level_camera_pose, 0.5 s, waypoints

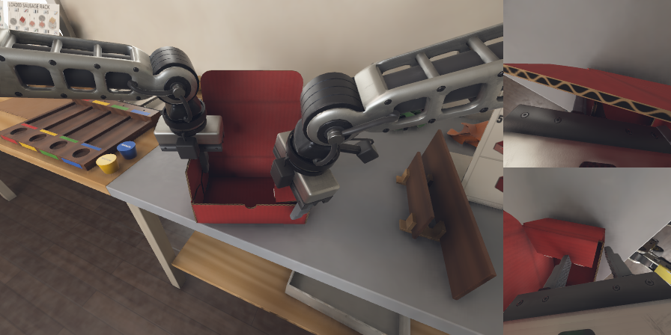R 69 314 282, -8 96 26, 32 28 -90, 63. L -107 314 367, 1 98 21, 100 -1 -2, 5. Base. Head 2 41. Camera 380, 0 65 76, 100 0 0
R517578320492596526532528410063 L473579342501598521600499498005 B500500500 E500500

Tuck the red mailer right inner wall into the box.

R517586321499600503530503405060 L473580341501598521600500497000
